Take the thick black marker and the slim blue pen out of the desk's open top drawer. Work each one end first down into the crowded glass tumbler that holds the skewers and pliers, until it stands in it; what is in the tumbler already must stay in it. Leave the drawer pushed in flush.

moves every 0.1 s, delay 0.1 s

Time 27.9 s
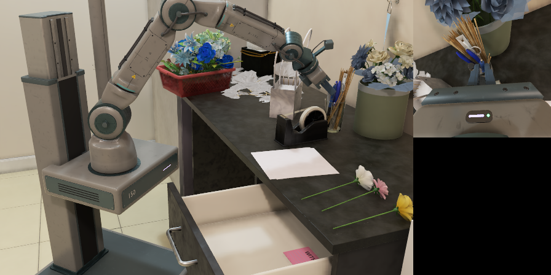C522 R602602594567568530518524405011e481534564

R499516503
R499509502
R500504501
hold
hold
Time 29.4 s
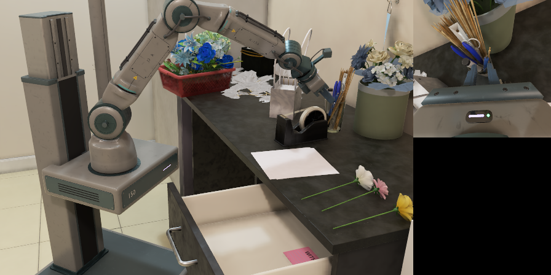C522 R602608596567568530518524405023e483536564

R487484494
R481475491
R478474488500500500497
R474478482
R470485474499500500500
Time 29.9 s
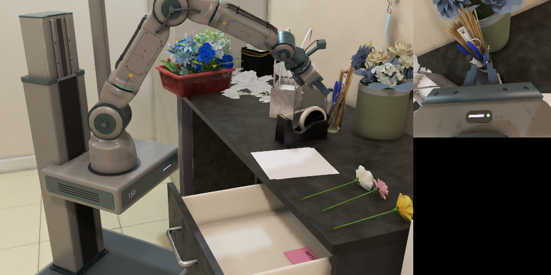C522 R595599592567567530518524405020e474530562

R464496463498501500500
R459503455498501500495
R456507451498501500500
R455508449497501499496
R455508450497502499500
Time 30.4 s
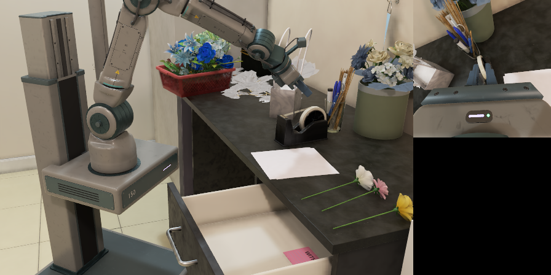C522 R576597573568568527517521404015e456522556

R455508449497502500500
R455509450497501501500
R455509450497501500496
R455509450497501500500
R456509450497501500500
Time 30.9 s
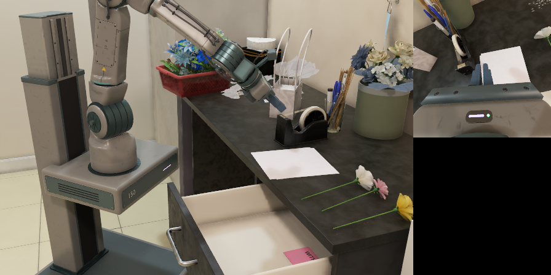C522 R553602547570568521514516402005e439518558

R456511449497501500500
R456513450497502500497
R456515451497502501500
R456517451497501501500
R456519451497501501500
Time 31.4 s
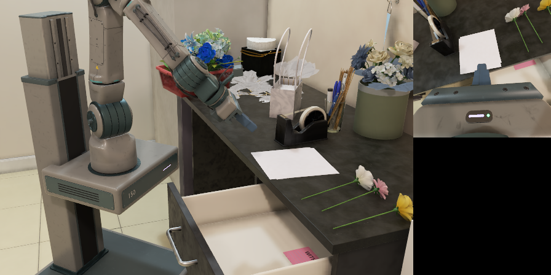C522 R530608522571569516512511401000e433518559

R457521451498502500500
R458522453497502500500
R458524452497502501500
R458525453497501501500
R458526453497501500500
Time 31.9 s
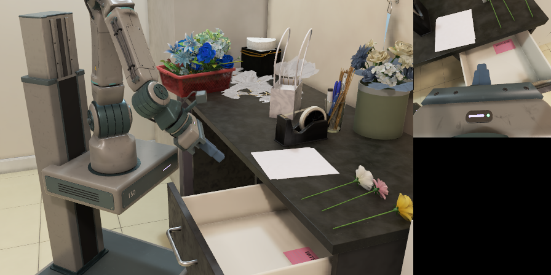C522 R508618497571570510509506401000e435519548

R458527454497502500500e507512462
R459527455497502501500
R466531462
R473536470498501501500
R485540483
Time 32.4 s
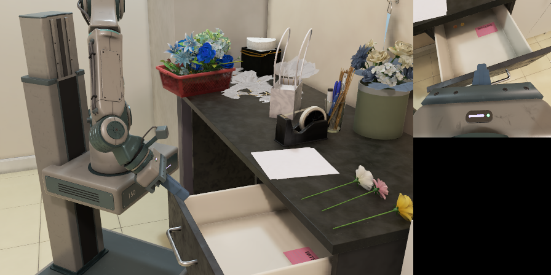C522 R487632474571571506507501400000e437525527

R493540493
R498536498
R501528501
R508516504500500500500
R516505506500499500500
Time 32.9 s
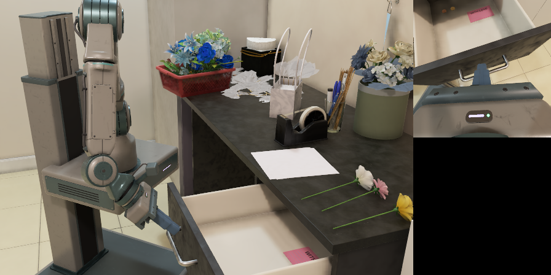C522 R483651469571571505506500400000e439535511

R523500508500498500500
R529499510500498500500
R541500514500497499500
R554500518500496499500
R559500520500496499500
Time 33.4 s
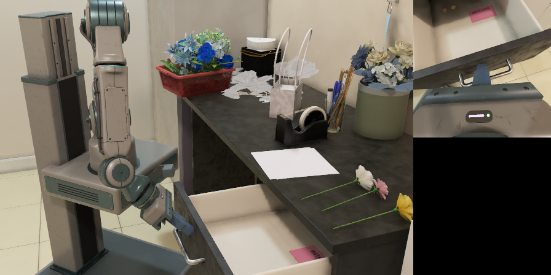C522 R496653473570571506509500400000e446535512

R560500520500496499500
R559500520501496499500
R559500520501495499500
R556500519500496499500
R552500518500496499500
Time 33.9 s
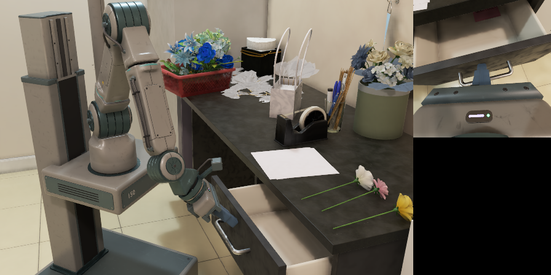C522 R520653481569571511516500401000e455537514

R544500515
R536500513
R530500511
R527500510
R519500508
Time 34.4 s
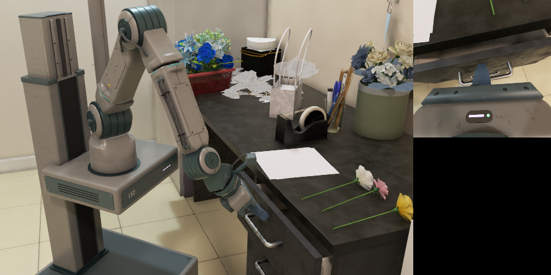C522 R540652488569571513519500402000e464540516

hold
R506500503
hold
R507500503
R511500505
R516500507
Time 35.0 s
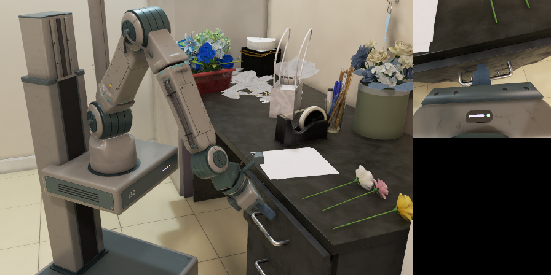C522 R542652488569571513519500402000e464540516

R520500508
R519500507
R514500506
R501501500500500500505
hold
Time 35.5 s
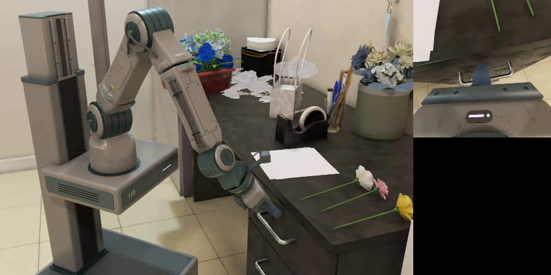C522 R546652490569571513519500402000e466541516

hold
hold
hold
R491496497
R481490493500500500540
R469477488500500500540
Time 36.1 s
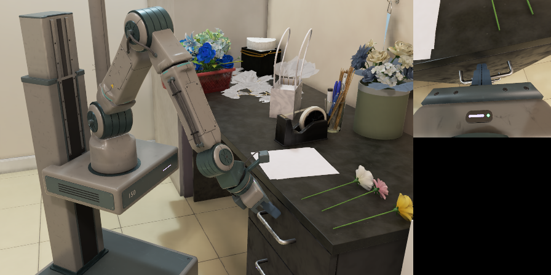C522 R544652489569572513519500402014e466540516

R465467488500500500540
R469467490500500500540
R479475494500500500500
R490487496
R497496499
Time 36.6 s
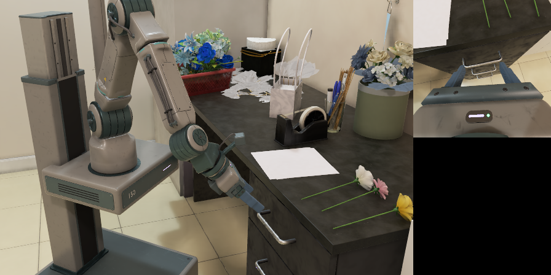C522 R530638484569571513519500402080e455531523

hold
hold
hold
hold
hold
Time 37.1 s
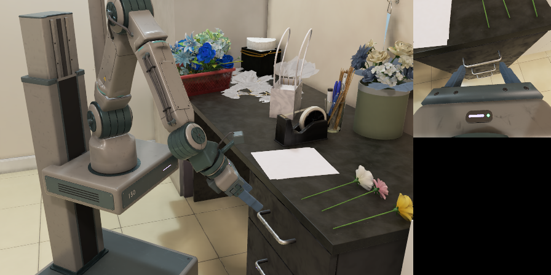C522 R530638484569571513519500402080e454531524

hold
hold
hold
hold
hold
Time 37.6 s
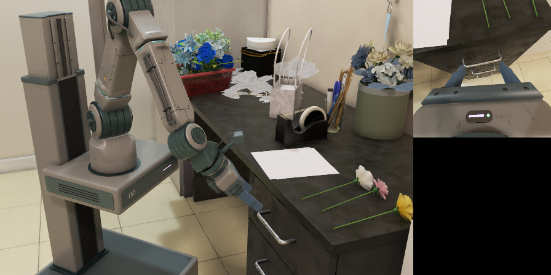C522 R530638484569571513519500402080e454531524

done
